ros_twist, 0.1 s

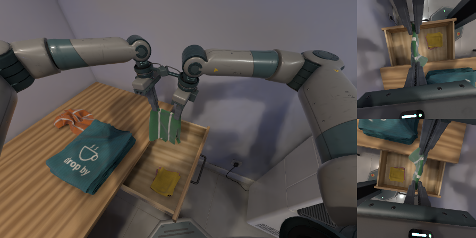R 552 -48 1061, 10 18 -98, 88 -48 0, 10. L 613 49 1059, -7 -10 -99, -88 47 1, 3. Base. Head -6 48. Camera 135 -8 1507, 66 -7 -75, -10 -99 0

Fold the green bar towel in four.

right_twist: {linear: {x: 0.001, y: 0.001, z: 0.100}, angular: {x: 0.00, y: 0.00, z: 0.00}}
right_gripper: {position: 0.005}
left_twist: {linear: {x: 0.000, y: -0.001, z: 0.105}, angular: {x: 0.00, y: 0.00, z: 0.00}}
left_gripper: {position: 0.000}
cmd_vel: {linear: {x: 0.000, y: 0.000}, angular: {z: 0.00}}
head: {pan: 0.00, tilt: 0.00}
